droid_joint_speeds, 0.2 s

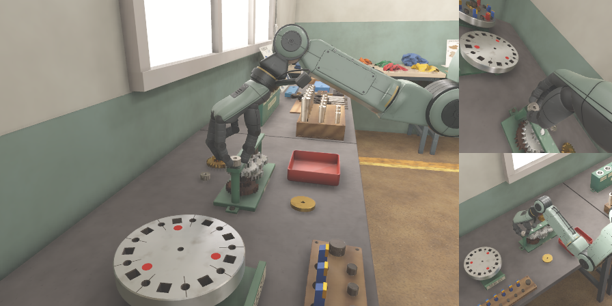R joints -7 15 102 15 -83 -24, 630 141 125, 0 0 -100, 83 55 0, 18, tips 20 37 149, 31 73 150, 8 75 150, -14 51 68. Torso joints 743. Base. Camera 417 767 395, 32 -87 -37, -94 -34 -1

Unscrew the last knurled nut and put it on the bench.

[0.15, 0.15, -0.17, 0.48, -0.23, -0.73, 0.97, 0.000, 0.000, 0.000, 0.000, 0.000, 0.000, 0.000, 0.000, 0.000, 0.000, 0.000, 0.000, 0.000, 0.000, 0.000, 0.00]
